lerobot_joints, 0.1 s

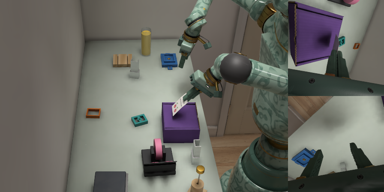R joints 115 60 -114 127 -126 93 -116, 420 -267 163, 16 -6 -99, 42 91 1, 62. L joints 121 4 -120 122 82 -87 60, 445 0 173, 65 -3 -76, 76 -4 65, 0. Torso joints 323. Base. Camera 686 1130 1170, -5 -76 -65, -100 6 0
{"right_j1.pos": 115.3, "right_j2.pos": 60.0, "right_j3.pos": -113.8, "right_j4.pos": 127.4, "right_j5.pos": -125.8, "right_j6.pos": 92.8, "right_j7.pos": -115.5, "right_grip.pos": 57, "left_j1.pos": 121.4, "left_j2.pos": 4.4, "left_j3.pos": -120.0, "left_j4.pos": 122.3, "left_j5.pos": 82.5, "left_j6.pos": -86.7, "left_j7.pos": 60.2, "left_grip.pos": 0, "t1.pos": 323.2, "forward.pos": 0.0, "left.pos": 0.0, "turn_left.pos": 0.0}

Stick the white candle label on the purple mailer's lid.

{"right_j1.pos": 115.3, "right_j2.pos": 60.0, "right_j3.pos": -113.8, "right_j4.pos": 127.4, "right_j5.pos": -125.8, "right_j6.pos": 92.8, "right_j7.pos": -115.5, "right_grip.pos": 57, "left_j1.pos": 120.2, "left_j2.pos": 4.3, "left_j3.pos": -120.6, "left_j4.pos": 121.3, "left_j5.pos": 81.2, "left_j6.pos": -86.4, "left_j7.pos": 60.0, "left_grip.pos": 0, "t1.pos": 323.2, "forward.pos": 0.1, "left.pos": 0.0, "turn_left.pos": 0.0}
